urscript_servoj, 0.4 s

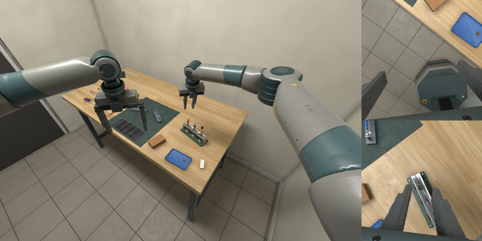R joints 90 22 -101 64 -96 70 -136, 824 -175 221, 26 0 -97, 0 -100 0, 36. L joints 92 32 -84 105 93 -96 73, 583 130 321, 0 0 -100, 0 -100 0, 128. Torso joints 812. Camera 140 -13 744, 73 -12 -67, -16 -99 0
servoj([1.5792, 0.3827, -1.7553, 1.1107, -1.6718, 1.2165, -2.3704]) # right
rq_move(183) # right
servoj([1.6096, 0.5645, -1.4728, 1.8390, 1.6314, -1.6764, 1.2805]) # left
rq_move(0) # left
set_torso([0.812])

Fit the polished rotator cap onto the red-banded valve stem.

halt
